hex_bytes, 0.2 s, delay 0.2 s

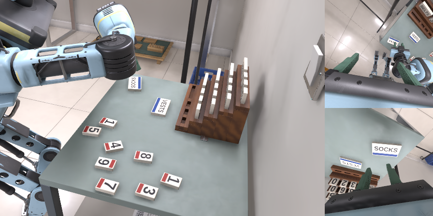R -62 495 975, 45 89 -1, -32 17 93, 43. L -116 210 1114, 0 100 0, 21 0 -98, 110. Base. Camera 594, 5 58 82, 100 -8 0

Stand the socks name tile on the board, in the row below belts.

82C8308417F083A8C29C6800800800800800800000800800800
